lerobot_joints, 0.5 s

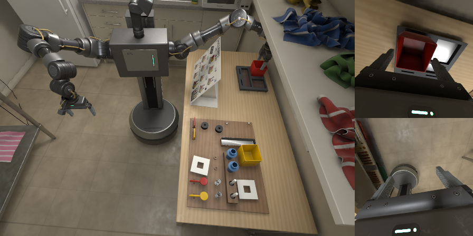R joints 137 33 -129 103 -72 35 152, 511 -302 153, 0 0 -100, 0 -100 0, 110. L joints 15 123 -70 59 -60 53 -48, 69 857 111, 0 0 -100, 99 -11 0, 100. Torso joints 612. Base. Camera 1074 175 949, -54 4 -84, 5 100 2
{"right_j1.pos": 137.2, "right_j2.pos": 32.8, "right_j3.pos": -129.3, "right_j4.pos": 102.8, "right_j5.pos": -71.7, "right_j6.pos": 35.1, "right_j7.pos": 152.0, "right_grip.pos": 100, "left_j1.pos": 15.2, "left_j2.pos": 122.7, "left_j3.pos": -70.3, "left_j4.pos": 58.7, "left_j5.pos": -59.6, "left_j6.pos": 53.1, "left_j7.pos": -47.8, "left_grip.pos": 91, "t1.pos": 611.7, "forward.pos": 0.0, "left.pos": 0.0, "turn_left.pos": 0.0}

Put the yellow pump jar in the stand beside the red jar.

{"right_j1.pos": 137.3, "right_j2.pos": 32.8, "right_j3.pos": -129.3, "right_j4.pos": 102.8, "right_j5.pos": -71.7, "right_j6.pos": 35.1, "right_j7.pos": 152.0, "right_grip.pos": 100, "left_j1.pos": 12.2, "left_j2.pos": 124.2, "left_j3.pos": -69.9, "left_j4.pos": 57.2, "left_j5.pos": -59.7, "left_j6.pos": 56.8, "left_j7.pos": -48.8, "left_grip.pos": 91, "t1.pos": 611.7, "forward.pos": -0.2, "left.pos": 0.0, "turn_left.pos": 0.0}
